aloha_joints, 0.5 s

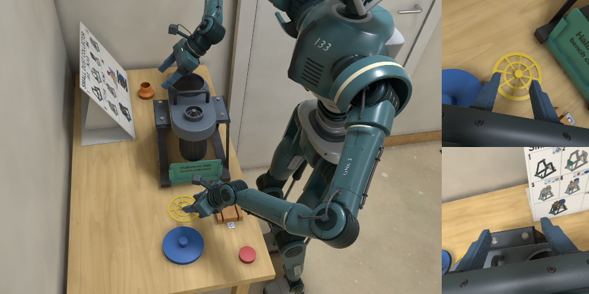R joints 104 49 -114 127 43 -70 -89, 494 -177 323, 70 -1 -72, 0 -100 1, 75. L joints 47 50 -89 101 -145 27 28, 457 135 70, 46 -47 -75, -71 -71 0, 45. Torso joints 494. Base. Camera 598 860 1084, -20 -67 -72, -97 22 6
[0.819, 0.870, -1.551, 1.761, -2.536, 0.464, 0.496, 0.41, 1.818, 0.855, -1.983, 2.223, 0.759, -1.224, -1.546, 0.69, 0.494, 0.000, 0.000, 0.000]

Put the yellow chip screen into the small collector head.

[0.827, 0.875, -1.550, 1.774, -2.529, 0.474, 0.496, 0.41, 1.826, 1.156, -2.088, 2.101, 0.764, -0.929, -1.855, 0.69, 0.489, 0.000, 0.000, 0.000]
